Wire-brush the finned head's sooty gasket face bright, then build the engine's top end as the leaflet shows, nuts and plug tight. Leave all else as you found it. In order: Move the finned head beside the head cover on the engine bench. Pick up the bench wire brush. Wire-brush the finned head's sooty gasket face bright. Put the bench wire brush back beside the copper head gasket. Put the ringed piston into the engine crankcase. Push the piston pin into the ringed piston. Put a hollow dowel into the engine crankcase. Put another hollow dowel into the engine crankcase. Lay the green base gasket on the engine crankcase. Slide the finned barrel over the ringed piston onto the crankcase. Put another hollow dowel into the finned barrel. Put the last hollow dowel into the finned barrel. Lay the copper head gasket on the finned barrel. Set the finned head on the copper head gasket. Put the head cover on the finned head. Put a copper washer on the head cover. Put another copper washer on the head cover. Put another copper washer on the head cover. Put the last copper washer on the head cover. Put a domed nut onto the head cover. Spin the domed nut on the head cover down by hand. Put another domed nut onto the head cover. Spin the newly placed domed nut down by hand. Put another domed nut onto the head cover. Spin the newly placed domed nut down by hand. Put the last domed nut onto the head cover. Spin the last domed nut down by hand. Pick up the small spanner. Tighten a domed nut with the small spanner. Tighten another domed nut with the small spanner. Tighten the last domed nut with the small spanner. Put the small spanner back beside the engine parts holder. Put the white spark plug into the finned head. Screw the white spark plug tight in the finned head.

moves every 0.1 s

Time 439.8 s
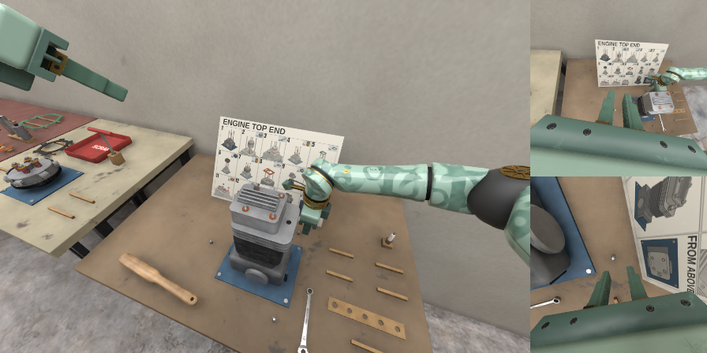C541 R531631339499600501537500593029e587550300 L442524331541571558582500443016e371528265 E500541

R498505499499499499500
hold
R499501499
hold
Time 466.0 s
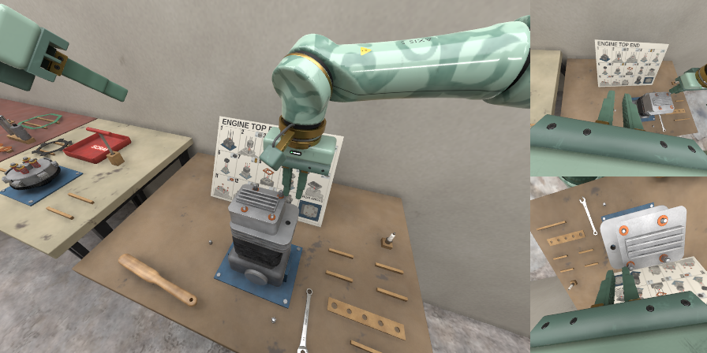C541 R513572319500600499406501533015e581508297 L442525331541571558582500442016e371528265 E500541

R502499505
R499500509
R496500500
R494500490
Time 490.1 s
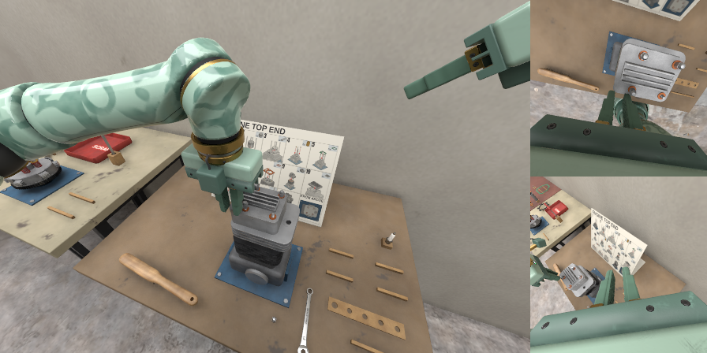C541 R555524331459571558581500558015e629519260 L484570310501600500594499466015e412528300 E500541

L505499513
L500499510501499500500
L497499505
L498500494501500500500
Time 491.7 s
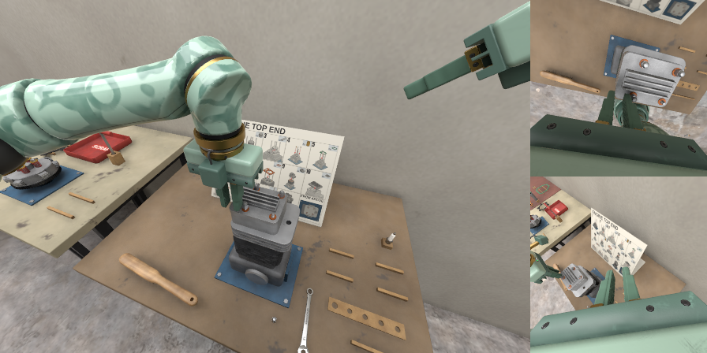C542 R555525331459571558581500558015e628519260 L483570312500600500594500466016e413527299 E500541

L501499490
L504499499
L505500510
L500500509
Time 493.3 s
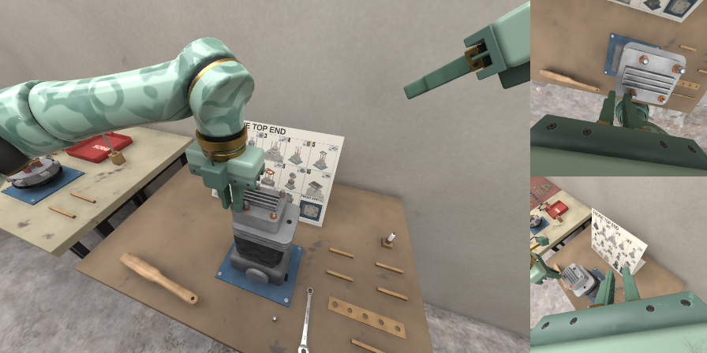C541 R555524331459571558581499558015e629519261 L484571313500600500594500466015e414527301 E500541

L497500503
L498499493
L501498490
L504500500
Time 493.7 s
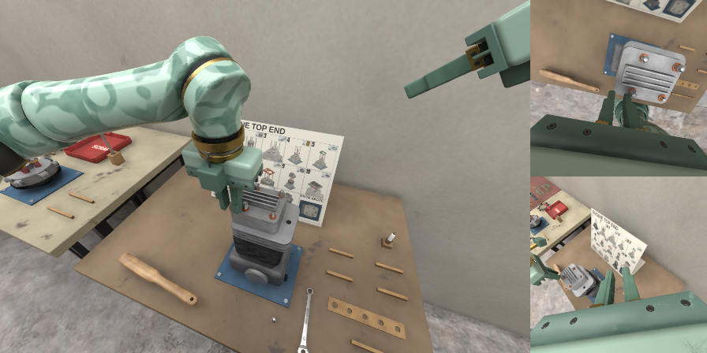C541 R555524331459571558581500558015e629519260 L484570310500600500594500466016e413527300 E500541

L506500510
L500500509
L497500502
L497500492
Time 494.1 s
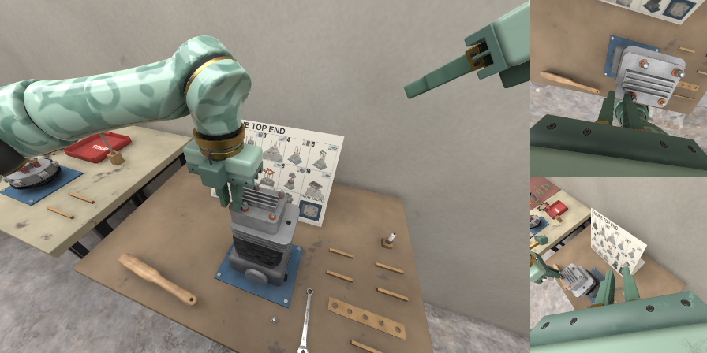C541 R555524331459571558581500558015e628519260 L483570312500600500594500466016e413527300 E500541

L501499490
L505500500
L506500510
L500500510
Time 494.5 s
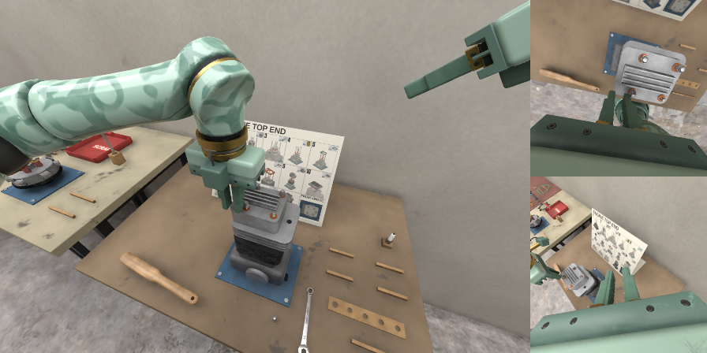C541 R555524331459571558581499558015e629519261 L484570312499600499594500466014e414527301 E500541

L497500505
L498500494
L501499490
L504499499
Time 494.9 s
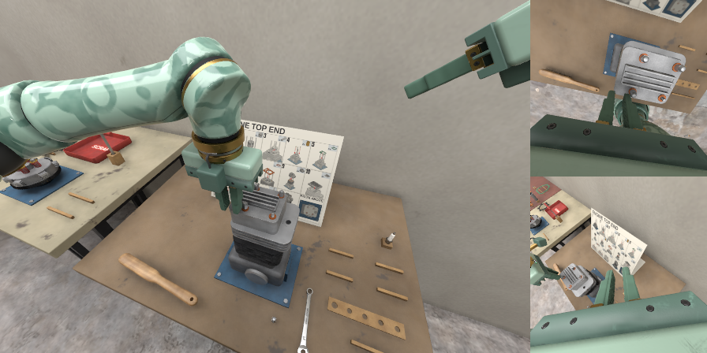C541 R555524331459571558581500558015e629519260 L484570310500600500594500466016e413527300 E500541

L506500510
L500500509
L496500504
L498500493
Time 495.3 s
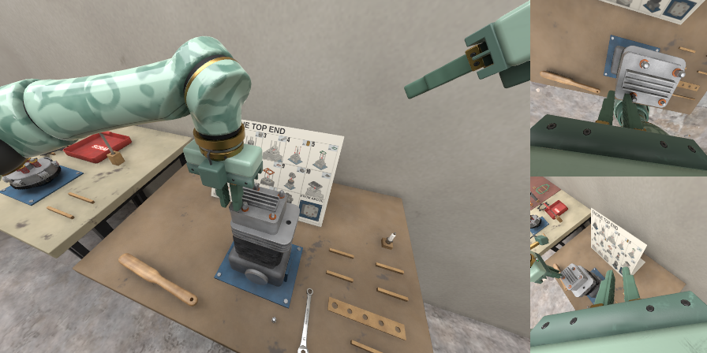C541 R555524331459571558581500558015e628519260 L483570312500600500594500466016e412527299 E500541

L501499489
L502499491
hold
hold
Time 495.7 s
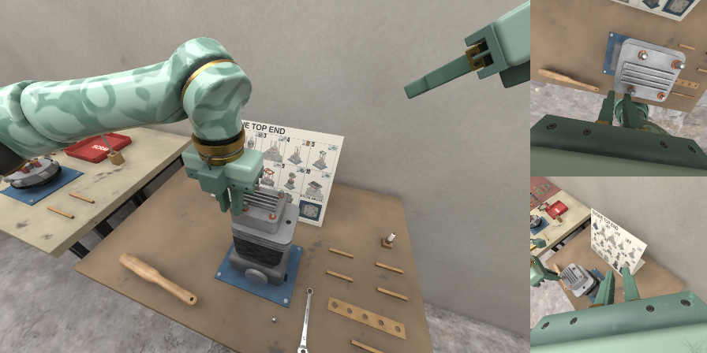C541 R555524331459571558581500558015e628519260 L484570309500600500594500466016e413527300 E500541

L499500500
hold
hold
L503500508
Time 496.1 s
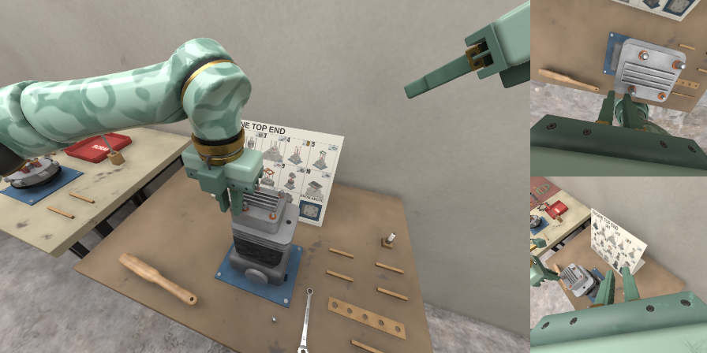C541 R555524331459571558581500558015e629519260 L484570310500600500594500466016e413527300 E500541

L505500514
L500499509
L497499503
L498499493
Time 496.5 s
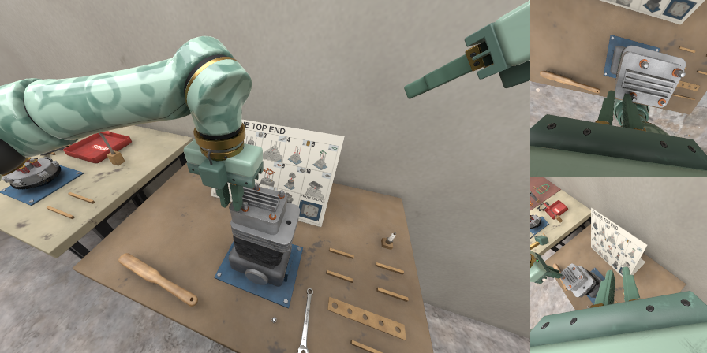C542 R555524331459571558581500558015e628519260 L483570312500600500594500466016e413527299 E500541

L501499490
L504500499
L505500509
L501500510
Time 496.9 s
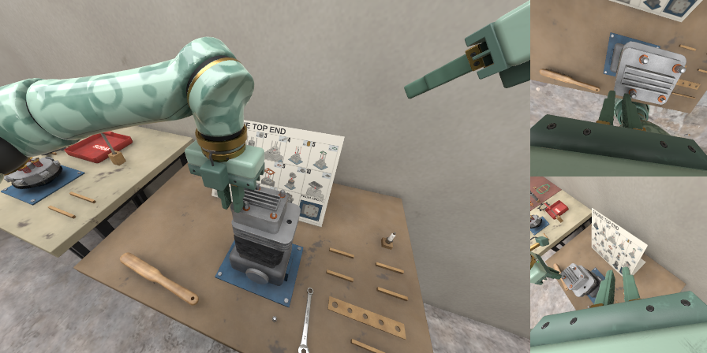C541 R555524331459571558581499558015e629519261 L484570312500600500594500466015e414527301 E500541

L497500504
L498500493
L501499490
L505499499
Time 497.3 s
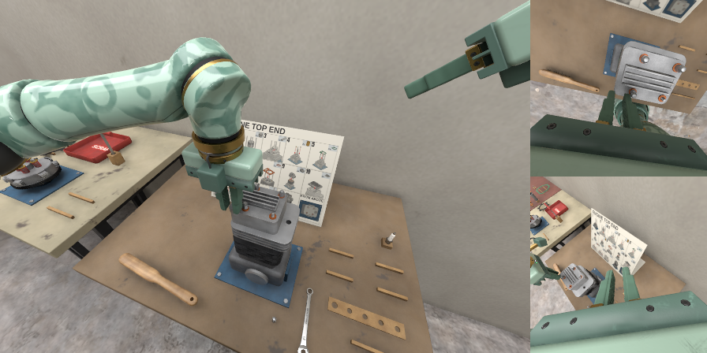C541 R555524331459571558581500558015e629519260 L484570310500600500594500466015e413527300 E500541

L506500509
L500500509
L497500504
L498500494
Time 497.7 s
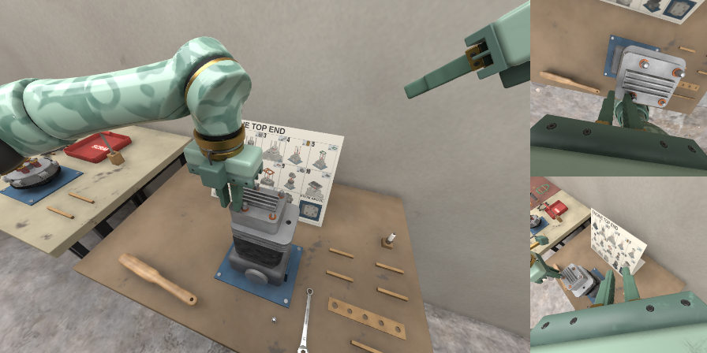C541 R555524331459571558581500558015e628519260 L483571312500600500594500466016e413527300 E500541

L501499490
L504499499
L506499509
L501500510e502504501
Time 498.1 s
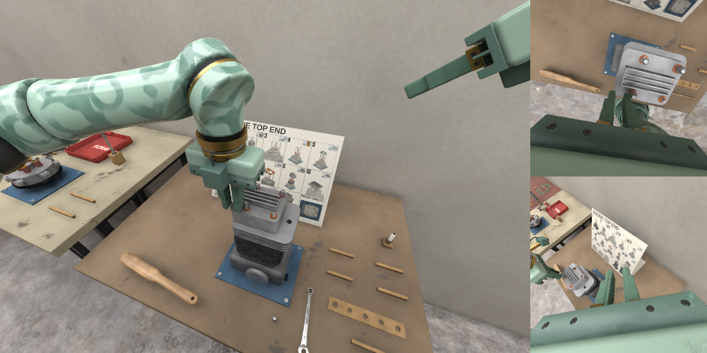C541 R555524331459571558581499558015e629519261 L484571313500600500594500466015e414527301 E500541

L497500503e495505499
L498500492
L501499490
L504499500
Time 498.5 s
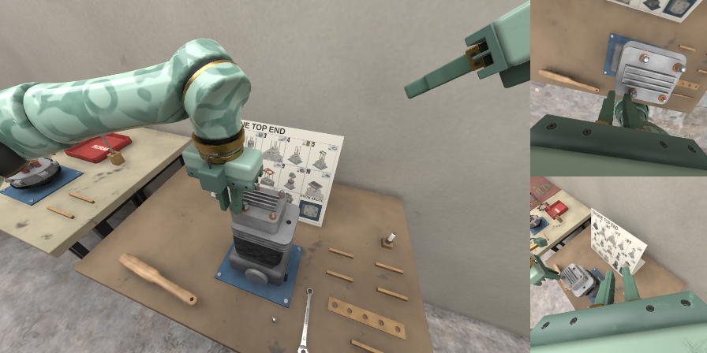C541 R555524331459571558581500558015e629519260 L484571310500600500594500466015e413528300 E500541

L506499510
L501499509
L497499502
L497499492
